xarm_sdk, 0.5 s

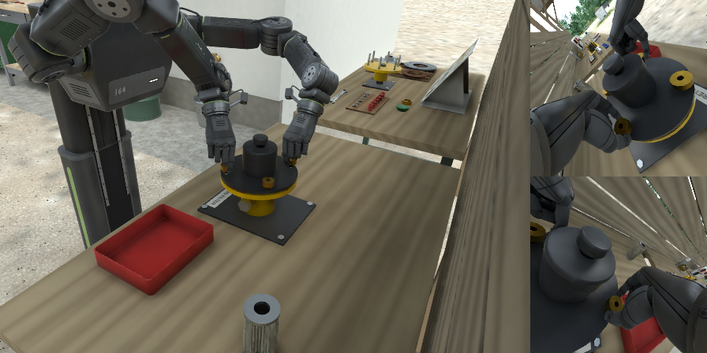R 453 -53 141, 0 0 -100, 74 -67 0, 13, tips 13 21 104, 13 56 105, 6 36 62, -8 34 55, -18 33 50. L 566 62 140, 0 2 -100, 0 100 2, 12, tips 12 -22 104, 13 -57 105, 6 -36 62, -8 -34 55, -18 -33 49. Base. Camera 906 -682 572, -42 75 -51, 86 51 4
right.set_servo_cartesian([452.5, -53.3, 140.6, 179.8, -0.1, 47.7])
right.set_gripper_position(133)
right.move_thumb(13.2, 20.7, 104.5)
right.move_index(12.9, 55.8, 104.9)
right.move_middle(5.5, 36.2, 62.0)
right.move_ring(-8.1, 34.1, 55.2)
right.move_little(-17.6, 32.9, 49.9)
left.set_servo_cartesian([565.9, 62.1, 139.9, 179.1, -0.1, 179.8])
left.set_gripper_position(128)
left.move_thumb(11.9, -22.0, 104.0)
left.move_index(13.3, -57.2, 105.4)
left.move_middle(5.6, -36.2, 61.8)
left.move_ring(-8.4, -34.0, 55.0)
left.move_little(-17.8, -32.8, 49.4)
base.move(0.0, 0.0, 0.0)

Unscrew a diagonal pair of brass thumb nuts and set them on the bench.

right.set_servo_cartesian([450.9, -52.6, 142.7, 180.1, -0.3, 103.6])
right.set_gripper_position(0)
right.move_thumb(13.8, 37.4, 100.1)
right.move_index(15.8, 39.0, 100.1)
right.move_middle(5.6, 36.3, 56.6)
right.move_ring(-8.0, 34.1, 51.2)
right.move_little(-16.7, 32.9, 46.5)
left.set_servo_cartesian([564.2, 61.6, 142.3, 179.6, 0.0, 235.3])
left.set_gripper_position(0)
left.move_thumb(14.5, -37.5, 99.5)
left.move_index(15.2, -41.3, 100.4)
left.move_middle(5.7, -36.3, 56.1)
left.move_ring(-8.3, -33.9, 51.1)
left.move_little(-16.5, -32.8, 46.2)
base.move(0.2, 0.0, 0.0)
